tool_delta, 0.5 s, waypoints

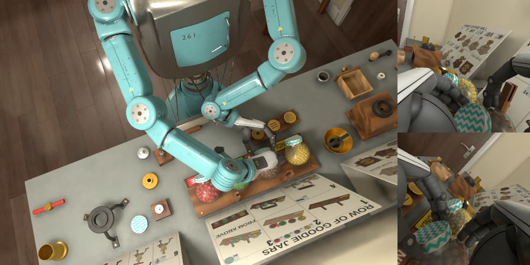R 170 917 225, 25 96 9, 91 -27 33, 46, tips 15 16 124, 21 77 125, 4 78 125. L 162 928 276, 33 47 -82, -94 13 -30, 51, tips 15 -13 125, 21 -79 125, 4 -79 126. Base. Camera 1853, -5 94 35, 100 6 0

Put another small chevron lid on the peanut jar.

R501497504501500500485t499505499i499499500m500493499 L500500501499500489511t501506500i500494500m500494499
